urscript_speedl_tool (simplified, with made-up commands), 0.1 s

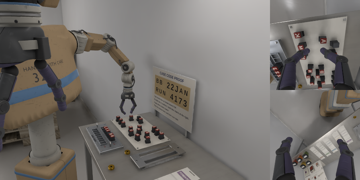R -164 149 305, 0 100 0, 28 0 96, 126, tips 0 -74 146, 0 74 147. L -46 554 1256, 0 100 -1, 93 1 37, 29, tips 0 23 146, 0 -23 147. Base. Camera 630, 0 30 95, 100 0 0

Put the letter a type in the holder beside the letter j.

right: speedl(in_tool([0.000, 0.000, 0.000, 0.00, 0.00, 0.00]), a=5)
right: rq_move(0)
right: set_thumb([0.000, 0.000, 0.000])
right: set_index([0.000, 0.000, 0.000])
left: speedl(in_tool([0.051, 0.087, 0.041, -0.02, -0.02, 0.03]), a=5)
left: rq_move(197)
left: set_thumb([0.000, 0.000, 0.000])
left: set_index([0.000, 0.000, 0.000])
set_base([0.000, 0.000, 0.00])
